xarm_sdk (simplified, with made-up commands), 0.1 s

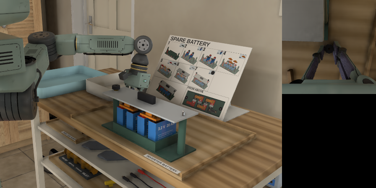R 672 35 34, -24 -1 -97, -2 100 0, 26. Base. Camera -85 -820 471, 65 69 -31, 73 -68 2
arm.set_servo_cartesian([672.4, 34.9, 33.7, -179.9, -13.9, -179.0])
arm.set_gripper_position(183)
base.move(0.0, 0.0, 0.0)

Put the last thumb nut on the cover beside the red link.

arm.set_servo_cartesian([672.4, 34.9, 51.7, -179.9, -13.9, -179.0])
arm.set_gripper_position(103)
base.move(-0.1, 0.1, 0.0)
